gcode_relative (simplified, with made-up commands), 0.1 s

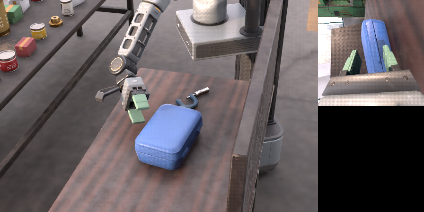R 446 599 79, -12 95 -28, 22 -25 -94, 54. Camera 568 1727 923, -13 -80 -59, -98 19 -4

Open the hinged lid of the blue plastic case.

G4 P0
